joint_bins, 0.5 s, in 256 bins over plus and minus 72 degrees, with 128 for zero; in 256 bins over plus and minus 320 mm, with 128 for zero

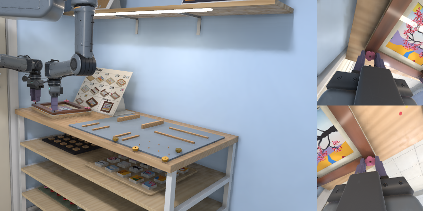R joints -8 6 -50 96 34 -86 77, 267 -21 61, 0 0 -100, -87 -49 0, 30. L joints 4 -1 -9 83 -7 -87 -8, 446 172 66, -1 0 -100, -42 -91 1, 30. Torso joints 619. Base. Camera -1278 -668 402, 98 5 -18, 6 -100 6

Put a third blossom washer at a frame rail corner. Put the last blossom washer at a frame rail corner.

127 126 130 125 127 131 127 0 129 128 127 123 128 132 128 0 128 128 128 128
